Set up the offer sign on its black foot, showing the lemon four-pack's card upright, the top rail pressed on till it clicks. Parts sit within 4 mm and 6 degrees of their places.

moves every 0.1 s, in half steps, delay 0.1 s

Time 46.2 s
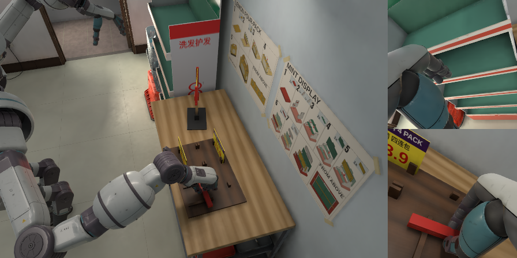C548 R507743387504600502598495518001t520541653i524573655m509554589e384719323 L400674547500600499423499436119t521514652i530370654m506370654e298650605

R499412520500506500500i508460478m500500496
R499400533500506500500m500500496
R497398547499508502500
R497402557499508502500t509541481m500500496
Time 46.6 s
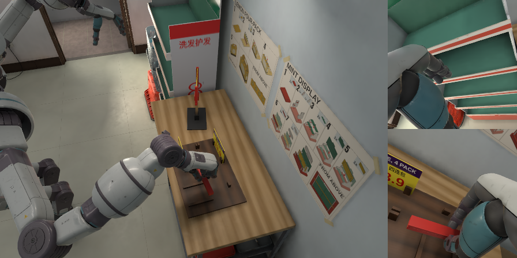C548 R506722393505600502599495513001t519542653i525573655m509554583e390710326 L400674547500600499423499436119t521514652i530370654m506370654e298650605

R496408564500508500500
R495414571500508500500m500501497
R494418579500508500500
R495424584500508500500
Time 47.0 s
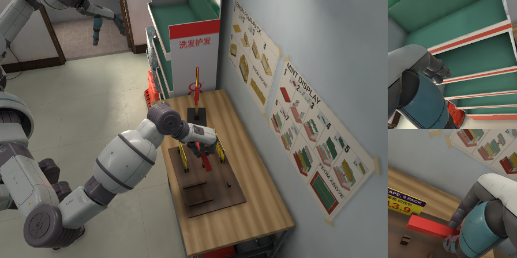C548 R505704407505600502600495507002t520542653i525573655m509555580e399695332 L400674547500600499423499436119t521514652i530370654m506370654e298650605

R495428587500508500500
R494432591500506500500
R493438593500506500500e537420552
R493444596500508500500
